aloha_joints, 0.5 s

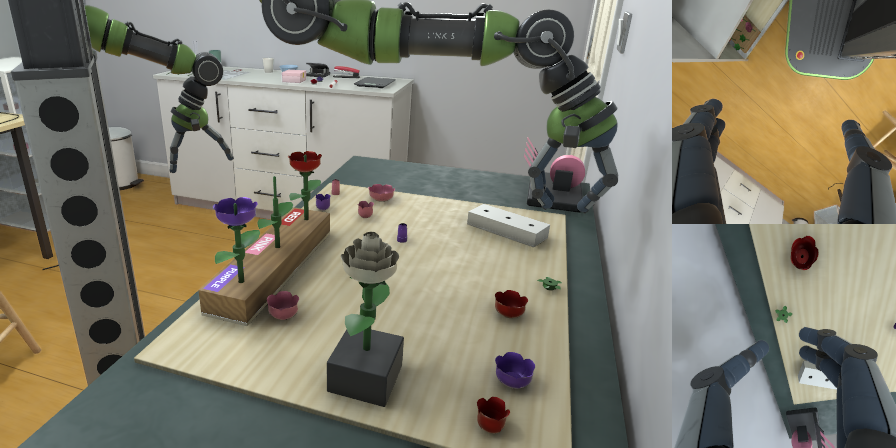R joints 32 30 60 -11 -51 -163, 608 -571 1005, 0 0 -100, -70 71 0, 33, tips 0 -26 145, 12 25 146, -12 24 147. L joints -1 -39 108 0 -100 1, 141 220 868, 15 0 -99, -99 0 -15, 126, tips 0 75 145, 12 -74 147, -12 -74 147. Torso joints 831. Base. Camera 36 -1165 1308, 30 86 -42, 95 -32 0
[-0.012, -0.688, 1.888, 0.004, -1.744, 0.013, 1.00, 0.000, 0.075, 0.145, 0.012, -0.074, 0.147, -0.012, -0.074, 0.147, 0.560, 0.526, 1.044, -0.194, -0.895, -2.839, 0.26, 0.000, -0.026, 0.145, 0.012, 0.025, 0.146, -0.012, 0.024, 0.147, 0.831, 0.000, 0.000, 0.000]

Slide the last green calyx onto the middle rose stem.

[-0.016, -0.686, 1.880, 0.006, -1.739, 0.017, 1.00, 0.000, 0.075, 0.145, 0.012, -0.074, 0.147, -0.012, -0.074, 0.147, 0.560, 0.528, 1.034, -0.195, -0.887, -2.837, 0.26, 0.000, -0.025, 0.145, 0.012, 0.024, 0.146, -0.012, 0.024, 0.147, 0.816, 0.000, 0.000, 0.000]
